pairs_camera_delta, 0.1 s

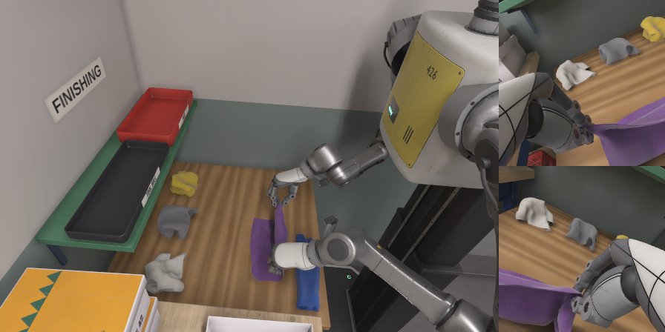R 105 133 993, -16 85 49, -98 -19 1, 0, tips 18 45 132, 24 60 134, 6 60 134, -11 56 131. L 87 281 827, -13 58 80, 99 12 7, 0, tips 18 -46 135, 27 -54 136, 6 -50 135, -11 -52 131. Base. Camera 885, 4 -75 -66

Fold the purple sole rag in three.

R: position x=-10 y=+5 z=+5 rotation rx=-0.1 ry=+0.6 rz=-1.4 thumb thumb_x=+0 thumb_y=+10 thumb_z=-4 index index_x=-1 index_y=-8 index_z=-3 middle middle_x=+1 middle_y=-2 middle_z=-1 ring ring_x=+0 ring_y=+1 ring_z=+0 | L: position x=-10 y=+4 z=+4 rotation rx=+0.1 ry=+1.6 rz=-1.0 thumb thumb_x=+2 thumb_y=-19 thumb_z=-8 index index_x=-4 index_y=+11 index_z=-5 middle middle_x=+0 middle_y=+4 middle_z=-2 | base forward=+0 left=+0 turn_left=+0.0
